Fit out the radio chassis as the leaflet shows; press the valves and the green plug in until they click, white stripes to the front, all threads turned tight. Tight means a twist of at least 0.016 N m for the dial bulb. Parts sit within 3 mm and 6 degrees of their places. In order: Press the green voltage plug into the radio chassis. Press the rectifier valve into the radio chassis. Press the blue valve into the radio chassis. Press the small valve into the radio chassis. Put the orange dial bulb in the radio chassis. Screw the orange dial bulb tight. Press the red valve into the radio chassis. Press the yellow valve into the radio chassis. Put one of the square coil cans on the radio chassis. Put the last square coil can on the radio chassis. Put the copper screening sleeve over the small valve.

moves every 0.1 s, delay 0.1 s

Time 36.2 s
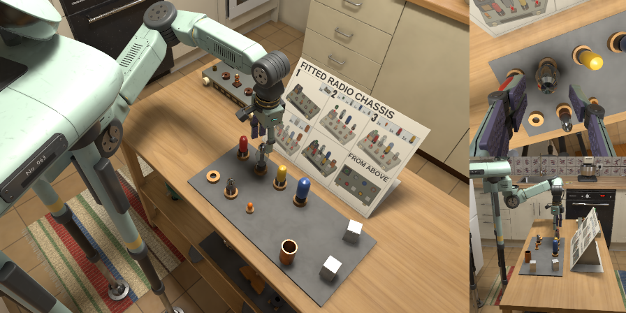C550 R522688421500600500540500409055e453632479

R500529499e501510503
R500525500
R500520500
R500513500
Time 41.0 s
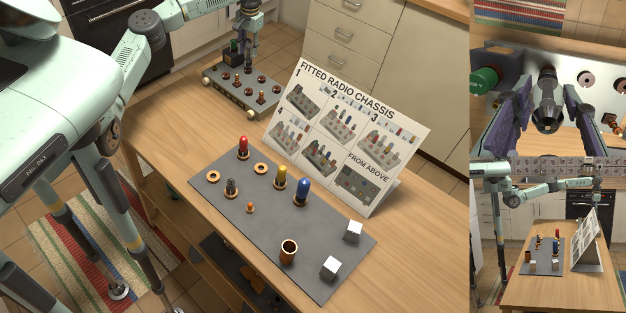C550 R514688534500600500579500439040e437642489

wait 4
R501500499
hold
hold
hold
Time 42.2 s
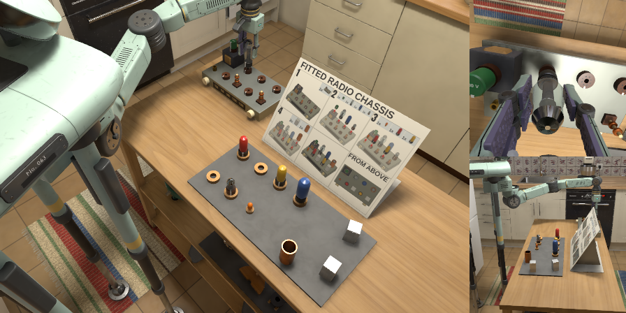C550 R514690534500600500579500439040e437642489

R500507500
R500508500
R500509500
R500511500
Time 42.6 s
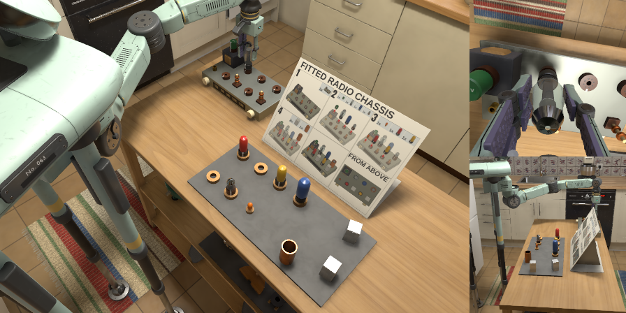C550 R514692534500600501579500439040e436644489

R500513500
R500514500
R500514500
hold
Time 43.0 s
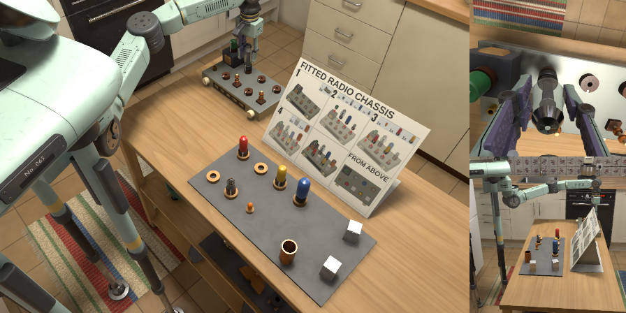C550 R514694534500600501579500439040e435644490

R500506500
R500503500
R500500500
R500498499
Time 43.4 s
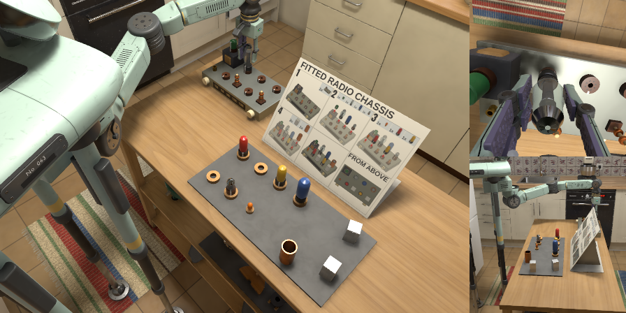C550 R514694534500600500579500439040e436645490

R500497499
hold
hold
R500497499500500500512
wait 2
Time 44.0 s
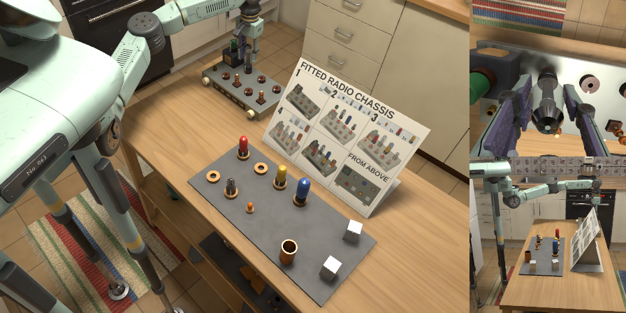C550 R514694534500600500579500439040e435644490

hold
hold
hold
hold
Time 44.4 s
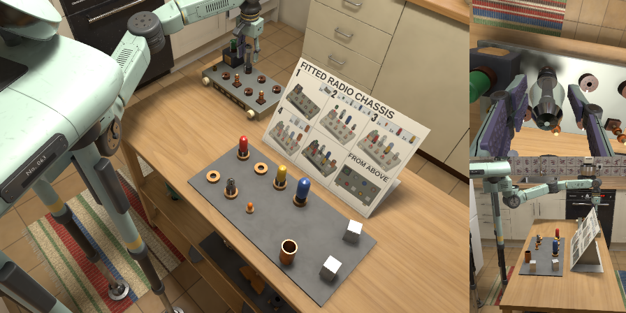C550 R514693534500600500579500439052e436644490

hold
R500494500
R500486500
R500472500
R500463500
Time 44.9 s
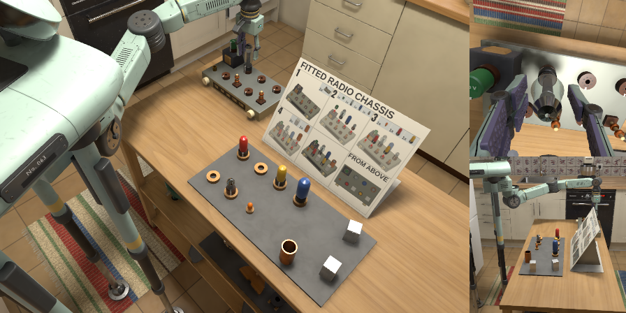C550 R514689534500600500579500439052e436643489

R501461497500501500500
R502467492500502500494
R506477479500504500500
R508488464500506500500
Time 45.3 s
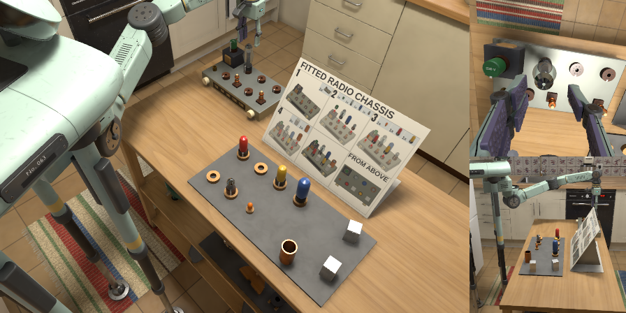C550 R514674531500600500578500437051e439636487

R511497454500508500500
R512502448499509500500
R513504446499509501500
R513504447499509501500
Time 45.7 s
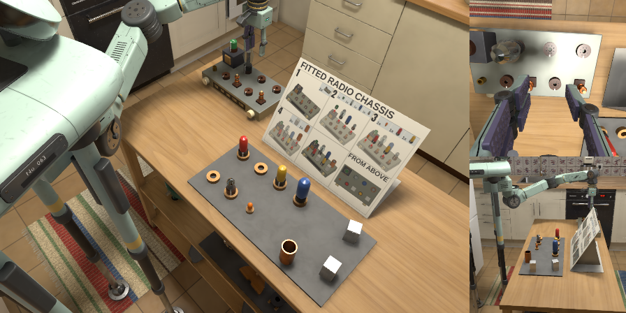C550 R519673511500600500570500428046e435633487

R513504446499509500500e503496498
R513504446499509500500
R513504446499509500500
R513504445499510500500
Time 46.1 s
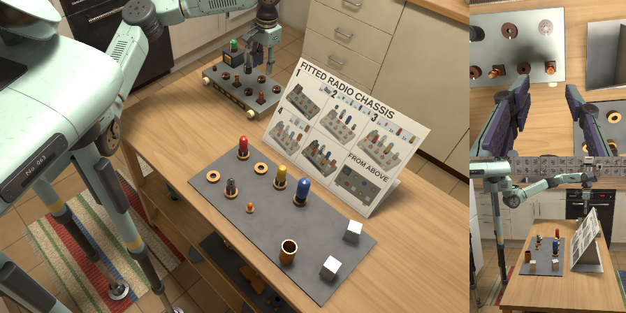C550 R525674489500600500560500420046e436632486

R513504446500510500500
R513504446500509500500
R513504447499509500500
R513504447499509500500
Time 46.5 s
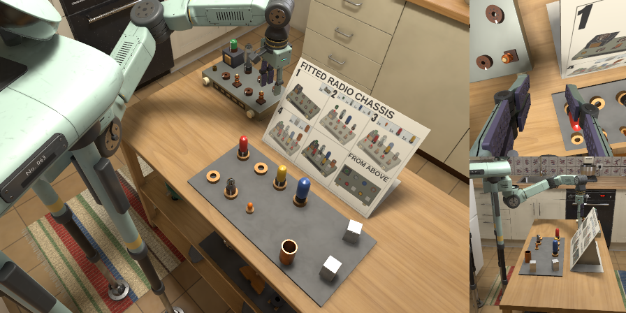C550 R531676466500600501549501413046e443632484

R513504448499509500500
R513504446499509500500
R512504447500509500500
R513503446500509500500
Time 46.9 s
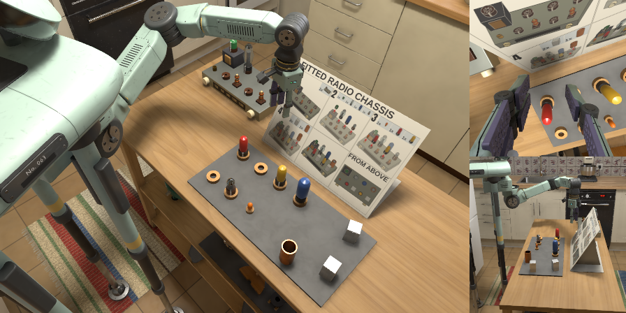C550 R536678444500600500536500407046e453632479

R513503447499509500500
R513504446499510500500
R512504447500509500500
R513504446500509499500
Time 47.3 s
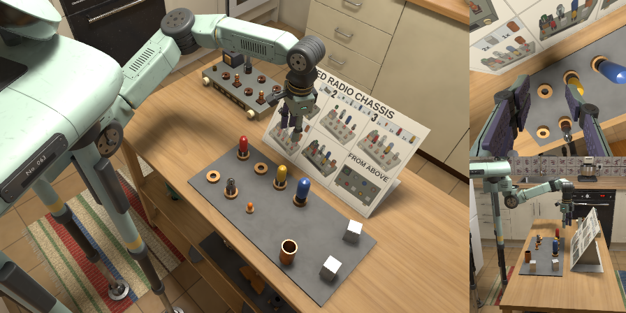C550 R542679421499600500523500403046e465632471

R513504447499509499500
R512505449499509500500
R510509457500507500500
R508512466500506499500
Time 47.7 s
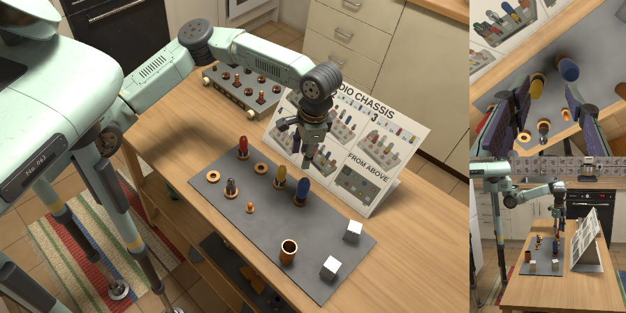C550 R547681400499600500511500401046e478632459

R505513480
R502511491
R501506498500501500500
hold
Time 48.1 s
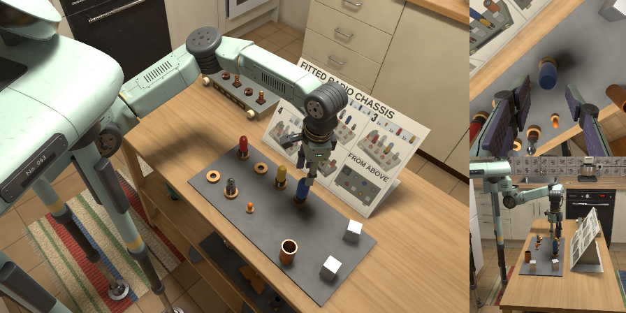C550 R549686392500600500507500400046e483635453

R500500500
hold
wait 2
R500506500
R500513500
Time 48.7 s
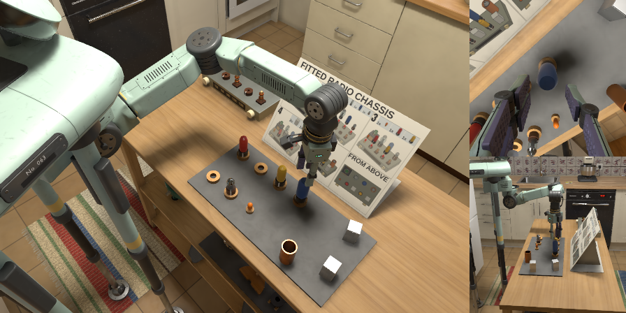C550 R549687392500600500506500400046e483635453

R500522500
R500528500
R500528500
R500523500
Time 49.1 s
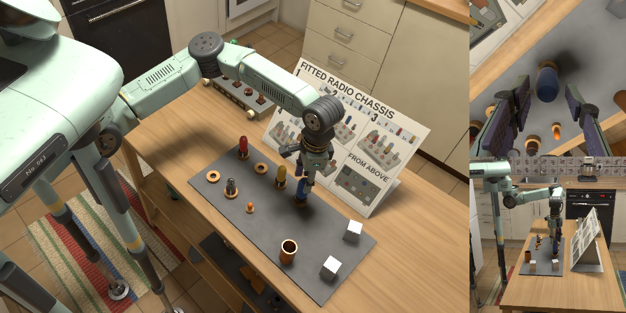C550 R549696392500600500506500400046e484639454

R500515500
R500509500
R500504500
hold
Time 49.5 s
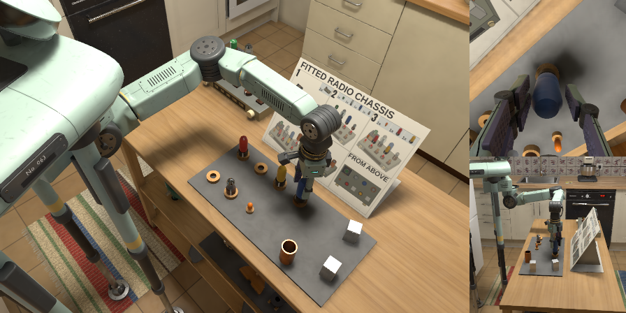C550 R549702392500600500506500400046e484642455

hold
R500500500500501500477
hold
hold
hold
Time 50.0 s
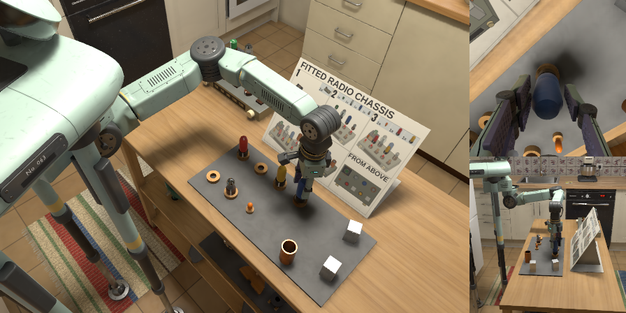C550 R549702392500600500505500400040e484643455

hold
hold
hold
hold
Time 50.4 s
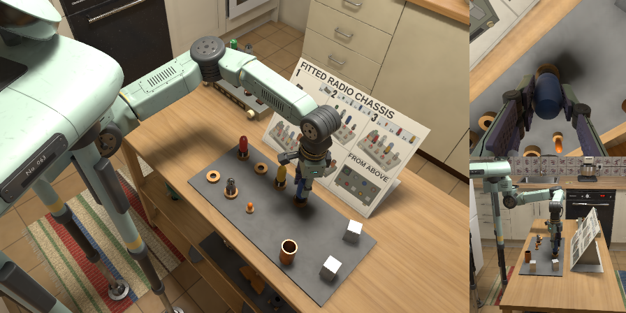C550 R549702392500600500505500400032e484643455

hold
hold
R500493500
R500485500
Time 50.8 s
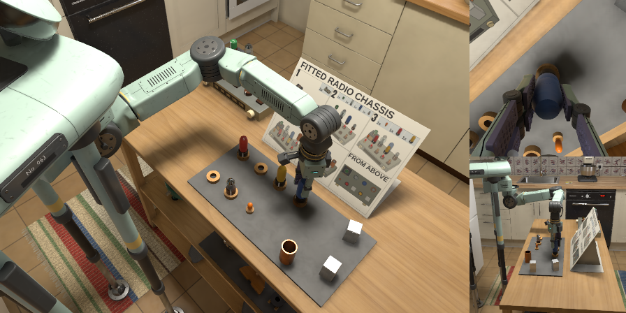C550 R549702392500600500505500400032e484643455

R499472502500499500500
R497464505
R494455513500498500500
R491454521500496500500
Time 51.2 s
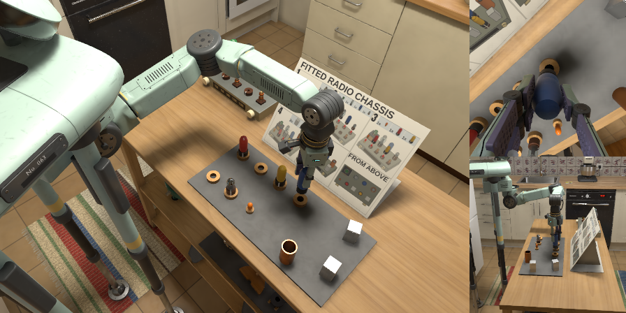C550 R548690394500600500506500400032e483638455

R487459530500494500500e477477516
R483466538500493501500
R481474545500492501500
R481482548500492501500
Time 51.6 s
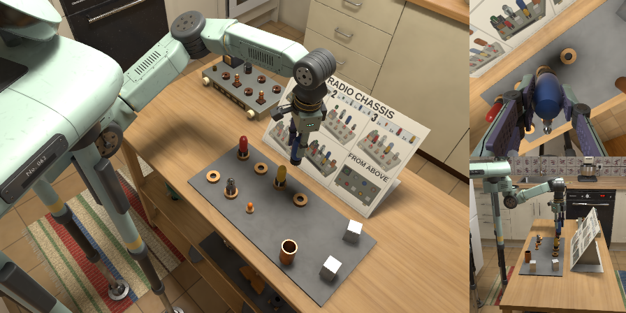C550 R542673408501600500515500401032e474628461

R482489550500491501500
R482494552500491501500
R483497554500490500500
R485500554500490500500
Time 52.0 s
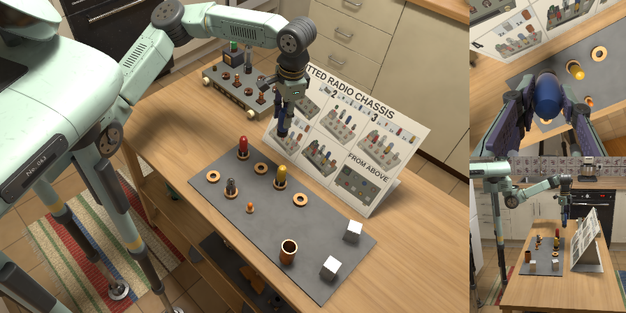C550 R534669429500600500528500404032e460627473

R487503553500491501500
R489505553501491501500
R490506554501491500500
R491507554501490500500
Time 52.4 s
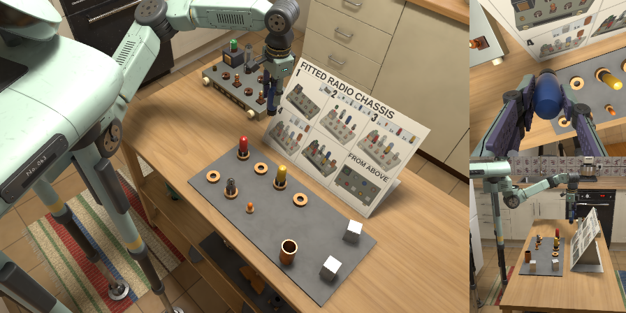C550 R529670452500600500541500409032e447629481

R493508555500490500500
R495508555500491500500
R496508554501491500500
R497507554501491500500
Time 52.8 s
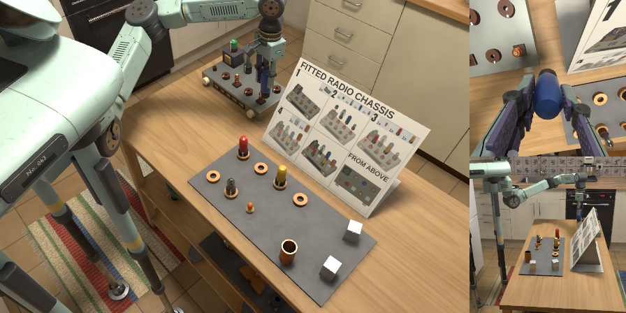C550 R525673476500600499553499415032e439632485

R499507554501491500500
R501508555501491500500
R502508556501490500500
R503508554501491499500
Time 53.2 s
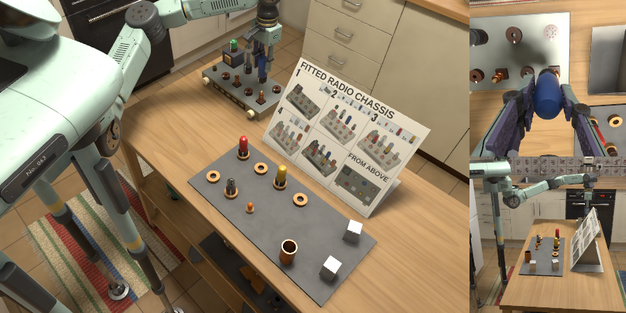C550 R525676499499600499564500424032e437635487

R505511548501492499500
R505514541501493500500
R504516526501495500500
R503516513
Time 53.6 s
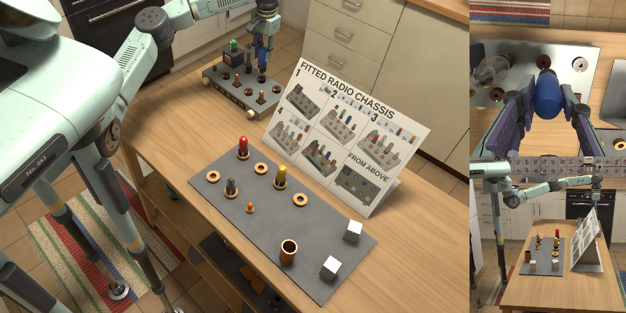C550 R526682518499600499573500431032e443638486

R502513504
R501510501
hold
hold
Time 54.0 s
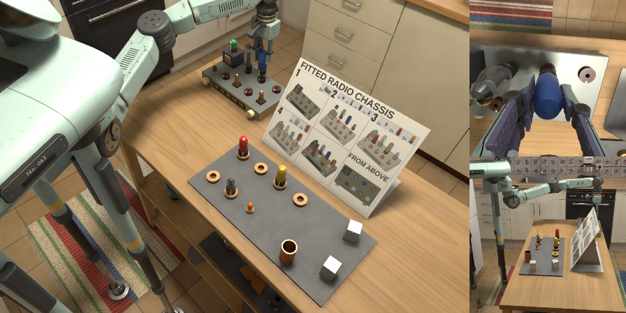C550 R526687520500600500573500432032e444641486

R500500499
hold
hold
R500502500
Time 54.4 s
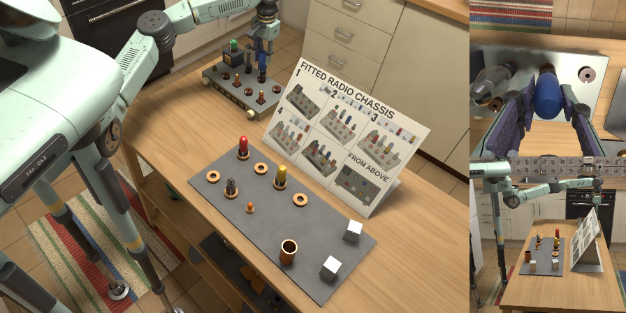C550 R526687520500600500573500432032e444641486

R500504500500501500500
R500506500
R500507500
R500507500
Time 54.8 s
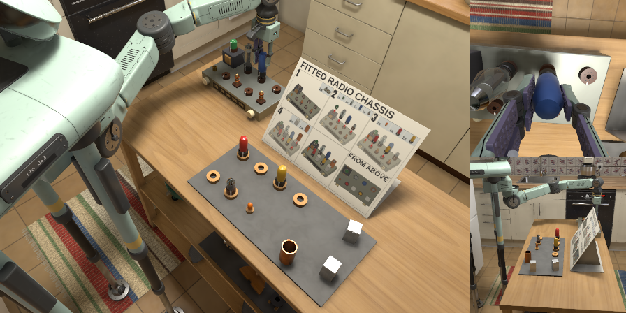C550 R526689520500600500573500431032e444642487

R500507500
R500509500
R500511500
R500513500
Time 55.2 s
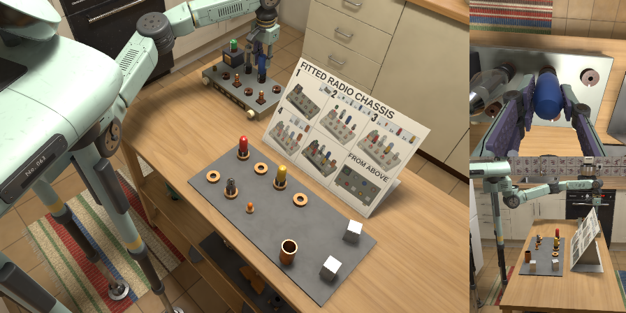C550 R526691520500600500573500431032e443643487

R500514500
R500514500
hold
R500506500
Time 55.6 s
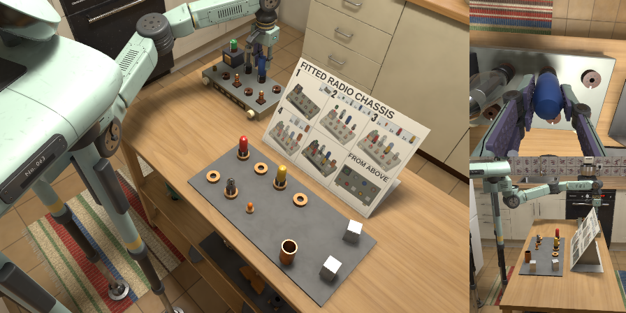C550 R526692520500600501573500431032e443644487

R500503500
R500500500
R500497499
hold
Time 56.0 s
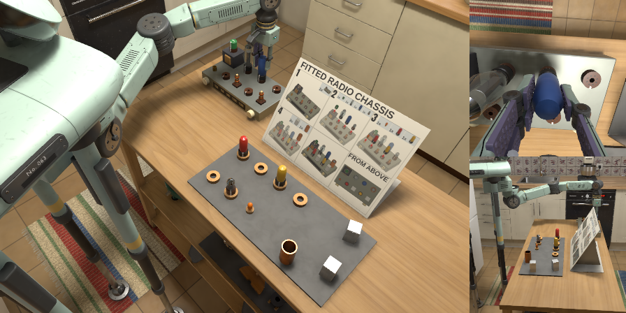C550 R526692520500600500573500431032e443644487

hold
R500497500500500500511
hold
hold
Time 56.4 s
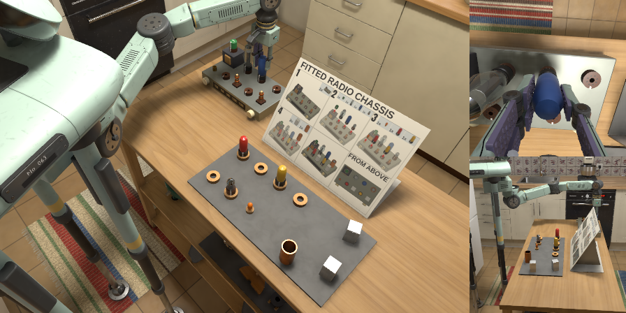C550 R526692520500600500573500431034e443644487

hold
R500501500
hold
hold
hold
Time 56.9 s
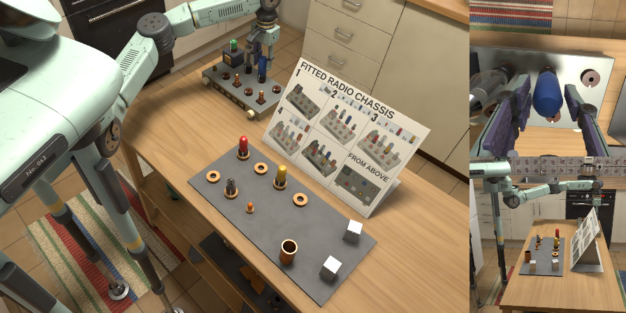C550 R526692520500600500573500431043e443644487

R500493500
R500484500
R500471499
R499465497
R497470488500498500500
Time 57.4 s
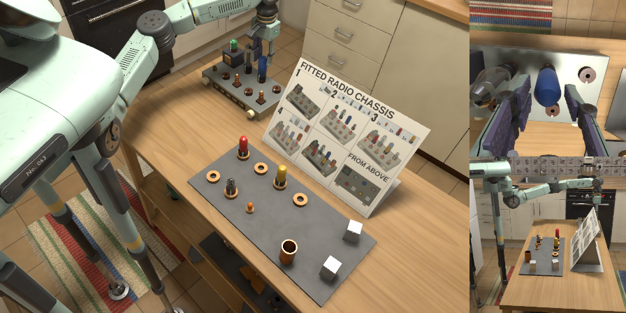C550 R526685520500600500573500431043e444640486

R494481476500496500493
R490493462500493500500
R488501451500491500500
R486507444499491500500e474495507
